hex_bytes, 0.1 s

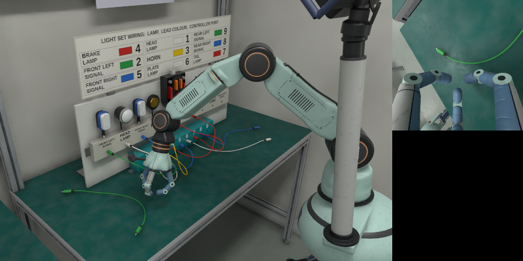R -132 692 906, -18 92 -34, 25 38 89, 25, tips 0 -21 133, 18 10 133, -18 10 132. Base. Camera 774, 1 44 90, 100 -2 0

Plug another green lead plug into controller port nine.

7D97A88B986C7C57FBD25800800800800800800800800800800800800
